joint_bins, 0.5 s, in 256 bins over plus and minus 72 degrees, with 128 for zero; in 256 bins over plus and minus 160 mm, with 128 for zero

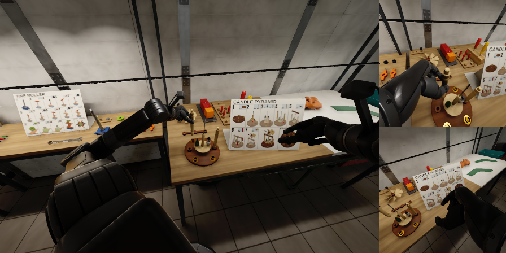R joints 73 22 -50 114 52 -85 89, 461 48 334, 0 64 -77, 100 -1 0, 21, tips 15 21 124, 15 72 126, 6 44 75, -10 40 66, -21 39 59. L joints -14 61 28 129 44 -69 89, 430 414 220, 53 -42 -74, -63 -78 -1, 3, tips 17 -36 124, 16 -62 125, 6 -45 63, -10 -43 56, -22 -41 51. Torso joints 340. Base. Head 44 39. Camera 58 62 602, 55 54 -64, 70 -72 -1

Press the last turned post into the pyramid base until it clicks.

128 128 128 128 128 128 128 58 128 128 128 128 128 128 128 128 128 128 128 128 128 128 128 108 114 134 121 145 153 87 0 128 128 128 128 128 128 128 128 128 128 128 128 128 128 128 128 128 128 128 128 128
